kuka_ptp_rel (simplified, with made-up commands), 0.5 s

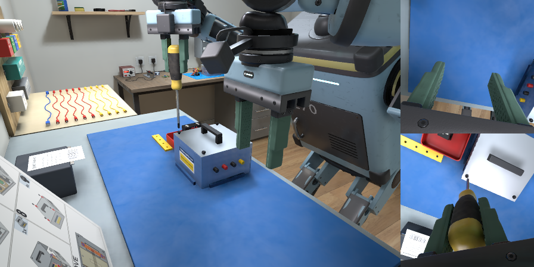R joints 147 21 -86 78 -68 108 -155, 523 -101 266, -1 -1 -100, -60 80 0, 29. L joints 149 37 -101 87 -68 97 -132, 546 219 199, -1 0 -100, -1 -100 0, 55. Torso joints 351. Base. Camera 773 461 365, -44 -80 -40, -87 49 -1

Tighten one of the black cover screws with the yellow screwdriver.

R: PTP_REL {A1 -1.09, A2 0.70, A3 -0.37, A4 1.83, A5 -0.67, A6 -0.76, A7 0.63}
R: GRIP(0.0)
L: PTP_REL {A1 -0.05, A2 0.08, A3 0.01, A4 0.05, A5 -0.05, A6 -0.01, A7 -0.03}
